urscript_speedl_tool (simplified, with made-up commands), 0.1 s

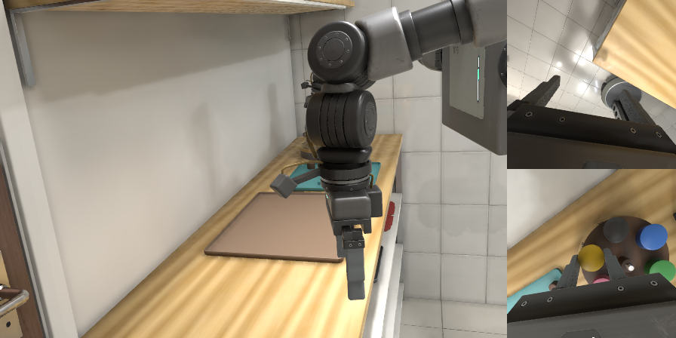R 198 367 1927, -27 94 21, 62 1 78, 44. L 101 322 610, 0 100 0, 5 0 100, 110. Base. Camera 504, -3 27 96, 100 10 0

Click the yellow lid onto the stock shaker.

right: speedl(in_tool([-0.009, -0.006, 0.025, 0.00, 0.00, 0.00]), a=5)
right: rq_move(177)
left: speedl(in_tool([0.000, 0.000, 0.000, 0.00, 0.00, 0.00]), a=5)
left: rq_move(0)
set_base([0.000, 0.000, 0.00])
